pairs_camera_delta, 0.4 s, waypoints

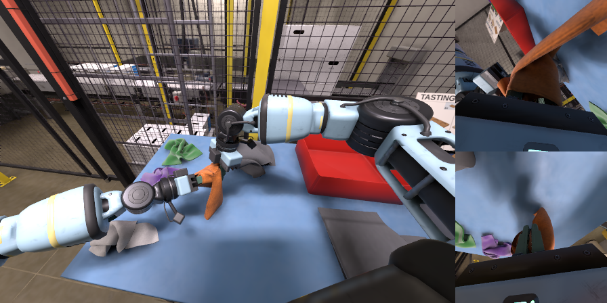R -30 86 515, -21 82 53, 54 55 -64, 5. L -51 79 494, 82 -19 53, -50 20 84, 25. Base. Head -14 40. Camera 517, 0 -76 -65

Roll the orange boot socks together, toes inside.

R: position x=-2 y=+1 z=-1 rotation rx=+0.1 ry=+0.1 rz=+0.0 grip=-5 | L: position x=+2 y=+0 z=+0 rotation rx=+0.0 ry=+0.2 rz=+0.1 grip=-8 | base forward=+0 left=+0 turn_left=+0.0
